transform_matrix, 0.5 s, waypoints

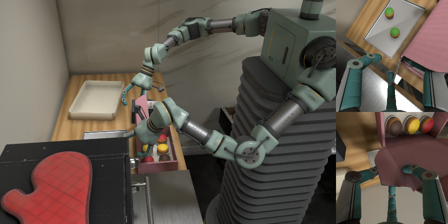R 641 -170 176, 42 36 -83, 42 74 53, 54, tips 0 -34 147, 33 17 147, -30 17 146. L 644 103 174, 41 -37 -83, -51 -85 13, 54, tips 0 36 147, 30 -18 147, -28 -19 147. Base. Camera 666 939 870, -14 -82 -55, -99 15 3
right matrix: -0.805 0.417 0.421 0.641 0.571 0.738 0.359 -0.170 -0.161 0.530 -0.833 0.176; gripper: 0.054; thumb: 0.000 -0.034 0.147; index: 0.033 0.017 0.147; middle: -0.030 0.017 0.146
left matrix: 0.754 -0.511 0.413 0.644 -0.373 -0.851 -0.371 0.103 0.541 0.126 -0.832 0.174; gripper: 0.054; thumb: 0.000 0.036 0.147; index: 0.030 -0.018 0.147; middle: -0.028 -0.019 0.147
base: 0.000 0.000 0.000

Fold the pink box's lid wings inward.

right matrix: -0.635 0.539 0.553 0.632 0.750 0.603 0.274 -0.171 -0.186 0.589 -0.787 0.177; gripper: 0.053; thumb: 0.000 -0.036 0.147; index: 0.026 0.018 0.146; middle: -0.030 0.018 0.146
left matrix: 0.776 -0.305 0.552 0.635 -0.166 -0.943 -0.288 0.103 0.608 0.132 -0.783 0.176; thumb: 0.000 0.034 0.146; index: 0.029 -0.018 0.147; middle: -0.032 -0.015 0.146
base: 0.000 0.000 -0.001
